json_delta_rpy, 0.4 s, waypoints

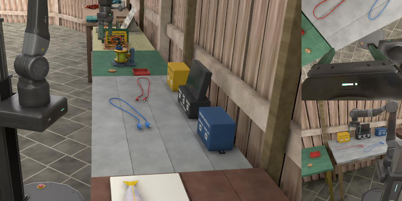R 277 393 310, 1 0 -100, -1 -100 0, 110. Base. Camera 971 -1399 679, -22 91 -36, 97 25 3

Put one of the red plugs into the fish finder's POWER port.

{"arm": {"position": {"x": 47.4, "y": -17.9, "z": -48.4}, "rotation": {"roll": 0.0, "pitch": -4.8, "yaw": -14.4}, "grip": 0.54}, "base": {"forward": 0.0, "left": 0.1, "turn_left": 0.0}}
